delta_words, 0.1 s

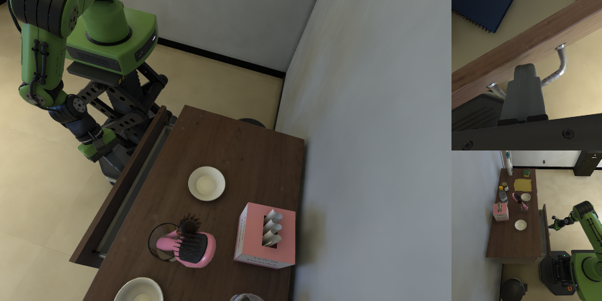R -265 683 339, 40 87 -28, -57 0 -82, 0. Camera 842, 10 85 53, 99 -11 0

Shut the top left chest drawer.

R right 25 near 6 tipaway 0
